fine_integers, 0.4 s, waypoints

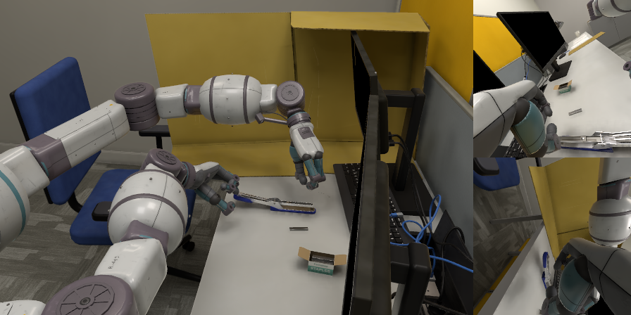R 669 487 65, 77 12 -63, -6 99 12, 24, tips 24 27 134, 25 89 135, 9 54 93. L 848 560 86, 17 -17 -97, -49 84 -23, 8, tips 24 -37 133, 26 -77 135, 8 -54 92. Camera 866 -420 671, -19 87 -46, 98 22 1
66884,48686,6498,-27,22553,1659,2446,2384,2707,13363,2472,8949,13548,891,5438,9323,84753,56041,8599,-7974,29025,-3203,834,2434,-3716,13266,2642,-7733,13490,828,-5446,9175

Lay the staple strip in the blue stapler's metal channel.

66884,48678,6498,-29,22555,1666,2475,2391,2713,13319,2475,8956,13501,891,5444,9281,85342,48892,5040,-3851,28709,-270,926,2438,-3704,13331,2645,-7960,13519,828,-5438,9316
